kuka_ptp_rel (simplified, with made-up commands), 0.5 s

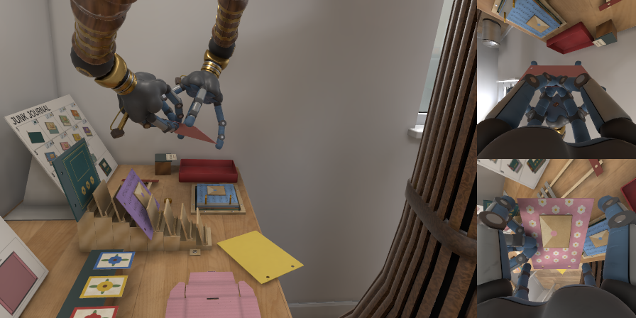R joints -50 91 123 116 128 86 -98, 624 -97 219, 23 50 -83, -89 -24 -39, 195, tips 0 -108 179, 108 0 179, 0 109 178, -109 0 179. L joints 32 77 -109 81 -41 55 43, 645 -51 246, -32 -74 -58, 82 9 -57, 1, tips 0 10 177, 11 0 178, 0 -11 178, -10 0 178. Torso joints 505. Base. Camera 317 799 434, 15 -94 -30, -98 -18 6

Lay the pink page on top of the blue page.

R: GRIP(166.8)
R: SET_thumb({thumb_x 0.0, thumb_y 14.8, thumb_z -0.6})
R: SET_index({index_x -18.9, index_y 0.0, index_z 0.4})
R: SET_middle({middle_x 0.0, middle_y -16.7, middle_z -0.4})
R: SET_ring({ring_x 14.1, ring_y 0.0, ring_z 0.4})
L: GRIP(0.0)
L: SET_ring({ring_x 1.0, ring_y -0.7, ring_z -0.1})
